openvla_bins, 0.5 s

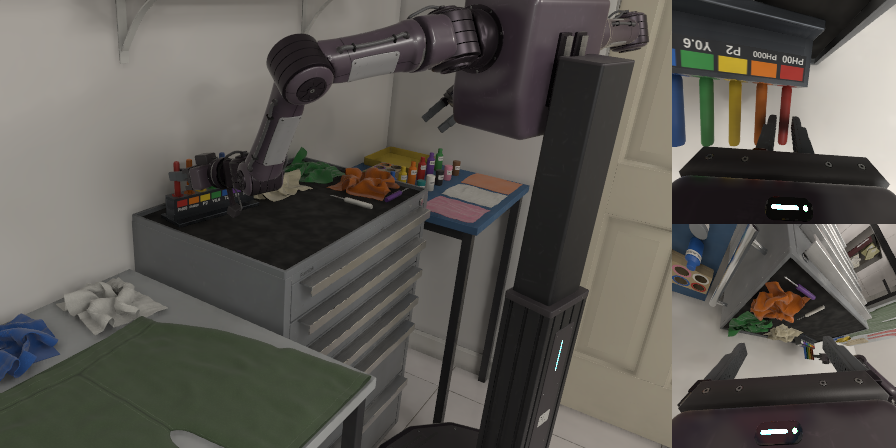R 276 -285 1717, -76 64 8, 24 39 -89, 110. L -362 -114 1413, -83 -3 55, -53 30 -79, 21. Base. Camera 1545, 7 -92 -39

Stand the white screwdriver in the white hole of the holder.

128 128 128 128 128 128 255 148 128 123 125 136 127 55 128 128 128
